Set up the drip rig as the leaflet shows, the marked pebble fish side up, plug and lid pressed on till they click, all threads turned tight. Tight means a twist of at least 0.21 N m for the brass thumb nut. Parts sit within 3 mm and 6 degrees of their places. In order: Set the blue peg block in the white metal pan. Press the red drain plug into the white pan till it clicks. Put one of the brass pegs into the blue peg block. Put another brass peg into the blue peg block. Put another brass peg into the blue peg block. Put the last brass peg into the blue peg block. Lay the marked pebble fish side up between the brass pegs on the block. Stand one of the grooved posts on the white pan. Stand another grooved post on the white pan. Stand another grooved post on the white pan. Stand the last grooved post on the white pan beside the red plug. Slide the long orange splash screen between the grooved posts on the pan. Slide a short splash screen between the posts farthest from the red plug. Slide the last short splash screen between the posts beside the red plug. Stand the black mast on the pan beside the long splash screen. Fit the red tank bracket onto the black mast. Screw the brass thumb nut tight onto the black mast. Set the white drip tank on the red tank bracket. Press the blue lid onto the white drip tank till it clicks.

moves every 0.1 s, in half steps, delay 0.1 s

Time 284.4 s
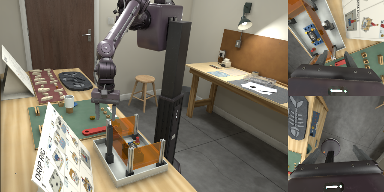C523 R460569741500600500557500582110e534485744 L470623472501600500400501508055e496501525

L489496541500536500500
L489496541500536500500
L489496541501536502500
L489496541500536500500
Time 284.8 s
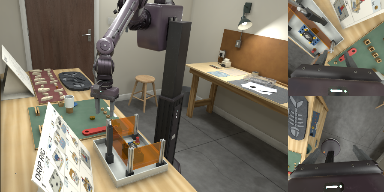C523 R460569741500600500558500582110e534485744 L466622481500600500407500536055e495496528

L489496541500538500500
L490496543501538502500
L489496541500536500500
L487496542500536500500
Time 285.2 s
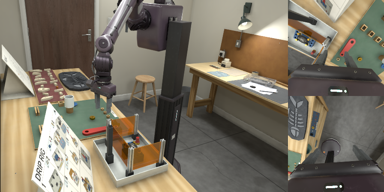C523 R460569741500600500557500582110e534485744 L464622491500600500421500561055e492491530

L490496543500536500500
L490496543500536500500
L489498546501536502500e492488508
L488502549503532501500e493492505
